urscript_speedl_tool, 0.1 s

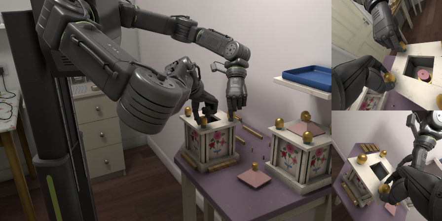R 94 377 835, -1 100 -1, 76 1 65, 12, tips 11 22 104, 14 58 105, 5 36 59, -9 33 53, -18 33 48. L 192 377 876, 1 100 1, 22 -2 97, 12, tips 14 -23 104, 13 -58 105, 5 -36 57, -8 -33 52, -18 -33 47. Base. Camera 555, -2 37 93, 100 6 0

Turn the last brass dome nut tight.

speedl(in_tool([0.004, 0.000, -0.001, 0.00, 0.02, -1.98]), a=5) # right
rq_move(216) # right
set_thumb([0.000, 0.000, 0.000]) # right
set_index([0.000, 0.000, 0.000]) # right
set_middle([0.000, 0.000, 0.000]) # right
set_ring([0.000, 0.000, 0.000]) # right
set_little([0.000, 0.000, 0.000]) # right
speedl(in_tool([0.011, -0.002, -0.006, 0.04, 0.01, -1.93]), a=5) # left
rq_move(218) # left
set_thumb([0.000, 0.000, 0.000]) # left
set_index([0.000, 0.000, 0.000]) # left
set_middle([0.000, 0.000, 0.000]) # left
set_ring([0.000, 0.000, 0.000]) # left
set_little([0.000, 0.000, 0.000]) # left
set_base([0.000, 0.000, 0.00])
